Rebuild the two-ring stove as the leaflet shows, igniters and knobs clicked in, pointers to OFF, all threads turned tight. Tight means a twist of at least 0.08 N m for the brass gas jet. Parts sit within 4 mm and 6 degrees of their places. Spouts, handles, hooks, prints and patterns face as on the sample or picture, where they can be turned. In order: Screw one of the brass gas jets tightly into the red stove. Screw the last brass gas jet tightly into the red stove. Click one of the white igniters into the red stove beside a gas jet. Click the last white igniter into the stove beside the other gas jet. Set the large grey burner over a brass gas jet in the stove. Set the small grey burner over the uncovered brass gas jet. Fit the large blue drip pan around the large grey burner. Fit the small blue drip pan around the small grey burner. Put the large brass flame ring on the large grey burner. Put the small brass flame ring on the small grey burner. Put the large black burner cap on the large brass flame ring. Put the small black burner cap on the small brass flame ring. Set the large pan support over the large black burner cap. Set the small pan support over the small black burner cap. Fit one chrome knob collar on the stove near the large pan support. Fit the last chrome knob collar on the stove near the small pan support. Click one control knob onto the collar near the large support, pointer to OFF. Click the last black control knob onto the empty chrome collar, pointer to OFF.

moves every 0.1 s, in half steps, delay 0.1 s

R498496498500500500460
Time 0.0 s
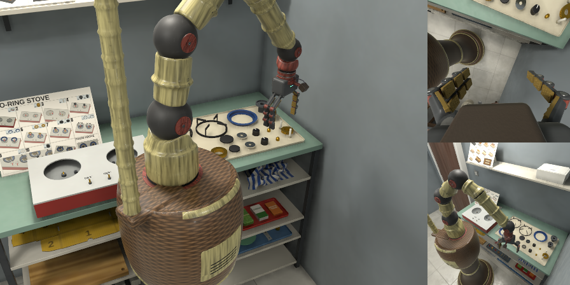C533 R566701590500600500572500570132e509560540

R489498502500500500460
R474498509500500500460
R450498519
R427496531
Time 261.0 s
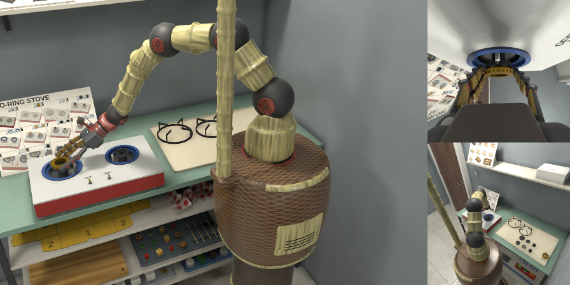C533 R357744584424557469538500408072e466620577

R504502499
R504502499
hold
hold
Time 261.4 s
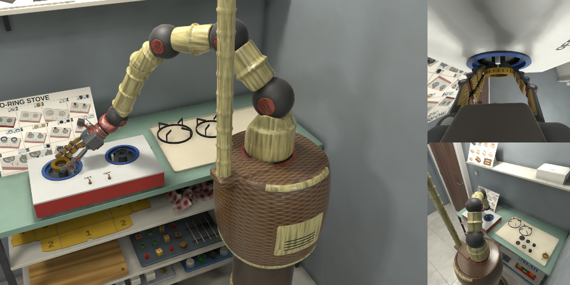C533 R357746585424557469538500408072e466622577

R504498497
hold
hold
R504500497500500500510
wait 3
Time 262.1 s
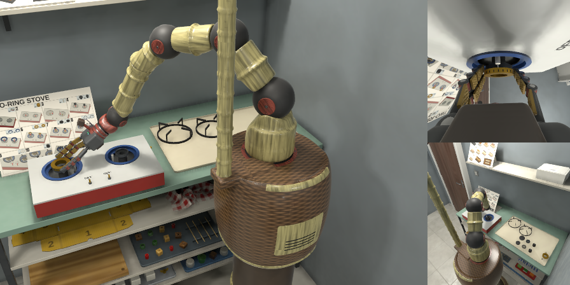C533 R357746585424557469538500407074e465622577

hold
hold
hold
hold
hold
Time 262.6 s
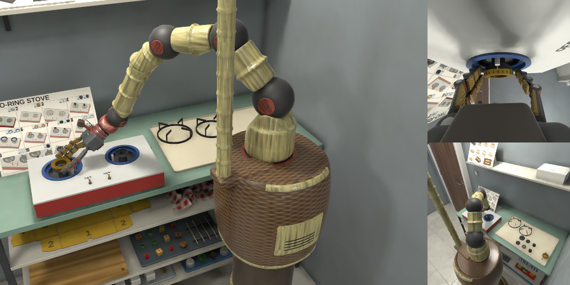C533 R357746584424557469538500408082e465622577

R502476500
R504456499500500498486
R504442501503500491500
R513446502505498485500
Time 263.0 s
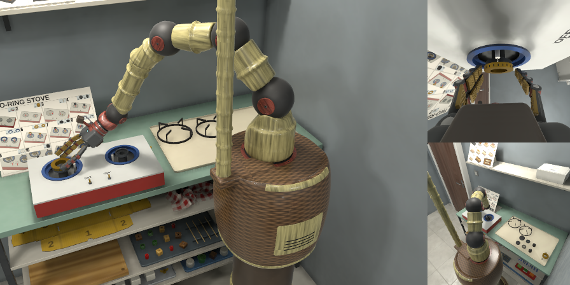C533 R357741585424558469538500407082e466619577

R532456511509498482500
R557470523509498480500
R585482534509498480500
R603490543509494480500
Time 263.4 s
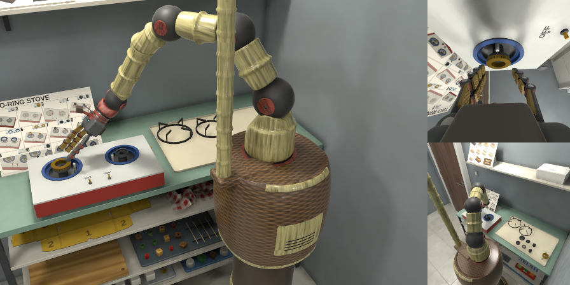C533 R364734588433568472538500408068e469606576

R614498547509492480500
R614502547509490480500
R614504547509488480500
R614506547509486480500
